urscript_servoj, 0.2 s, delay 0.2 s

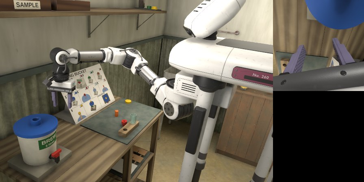R joints 24 111 -84 94 -69 94 -42, 704 226 258, 0 1 -100, 92 40 0, 58. Torso joints 631. Base. Camera -4 817 722, 45 -80 -39, -85 -51 8
servoj([0.4209, 1.9287, -1.4636, 1.6388, -1.2019, 1.6395, -0.7282])
rq_move(120)
set_torso([0.631])
set_base([0.000, 0.000, 0.0000])

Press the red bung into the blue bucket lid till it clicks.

servoj([0.7112, 1.8549, -1.3855, 1.8987, -1.2334, 1.6422, -1.0519])
